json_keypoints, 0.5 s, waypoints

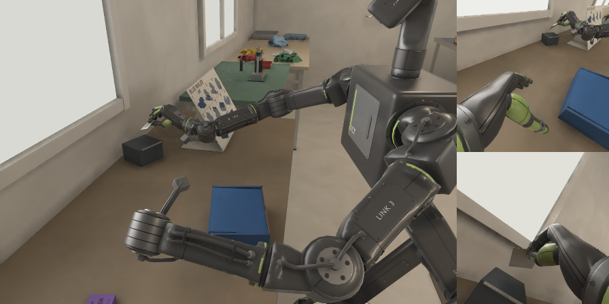R 733 -395 977, 85 -32 -42, 39 -15 91, 0, tips 15 41 125, 21 51 125, 4 54 125, -12 51 121, -28 50 109. L 559 183 925, -38 -48 -79, -79 62 0, 96, tips 15 12 123, 21 -106 124, 4 -106 126, -13 -107 122, -28 -105 102. Base. Camera 414 787 1435, 2 -90 -44, -100 -3 0
{"right": {"points": [631.3, -356.5, 1027.1, 729.4, -393.4, 967.9, 737.2, -396.4, 986.0], "thumb": [15.3, 41.4, 124.8], "index": [21.0, 51.0, 125.1], "middle": [4.4, 54.0, 124.9], "ring": [-11.9, 50.7, 121.0], "little": [-27.9, 50.4, 108.9]}, "left": {"points": [604.2, 241.6, 1019.3, 513.3, 219.4, 924.4, 604.4, 147.6, 924.9], "thumb": [15.1, 11.8, 122.8], "index": [21.4, -105.6, 124.3], "middle": [3.8, -105.7, 125.8], "ring": [-12.5, -106.5, 121.5], "little": [-28.0, -104.6, 102.1]}, "base": [0.0, 0.0, 0.000]}

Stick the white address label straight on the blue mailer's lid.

{"right": {"points": [632.4, -357.0, 1052.6, 730.6, -393.8, 993.5, 738.4, -396.8, 1011.7], "thumb": [16.4, 51.9, 121.4], "index": [20.1, 43.8, 121.9], "middle": [4.7, 51.6, 123.7], "ring": [-11.9, 50.5, 120.9], "little": [-27.8, 50.3, 108.9]}, "left": {"points": [604.8, 241.4, 1019.0, 513.8, 219.1, 924.1, 604.9, 147.2, 924.6], "thumb": [15.1, 11.9, 122.8], "index": [21.2, -105.2, 124.2], "middle": [3.8, -105.9, 125.7], "ring": [-12.5, -106.7, 121.5], "little": [-28.5, -104.6, 101.8]}, "base": [0.3, -0.1, 0.000]}
